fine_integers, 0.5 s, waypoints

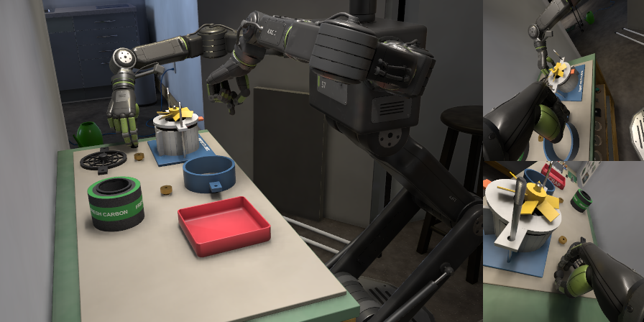R 586 -232 32, -4 1 -100, 26 97 0, 22, tips 16 30 123, 23 67 125, 6 67 124, -10 41 64, -22 40 57. L 368 9 151, 0 -1 -100, -57 82 -1, 0, tips 21 -44 80, 18 -46 124, 6 -44 74, -10 -40 66, -22 -39 60. Base. Camera 672 1103 486, -26 -89 -38, -95 30 -4
58635,-23197,3206,-4080,-30725,-96,2176,1561,3028,12282,2313,6658,12462,625,6750,12441,-1013,4059,6386,-2177,3955,5717,36828,938,15089,9430,-29940,226,0,2135,-4405,8020,1753,-4584,12381,580,-4366,7445,-1025,-4043,6620,-2201,-3890,6013,0,0,0

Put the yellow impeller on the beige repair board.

58614,-23176,4573,-4313,-30708,-92,3299,1483,2242,12425,2325,7065,12494,625,7052,12487,-1013,4045,6549,-2119,3948,5879,36809,981,15124,9430,-29940,227,0,2155,-4459,8070,1723,-4718,12443,579,-4366,7437,-1024,-4045,6609,-2190,-3892,6006,-23,40,-1
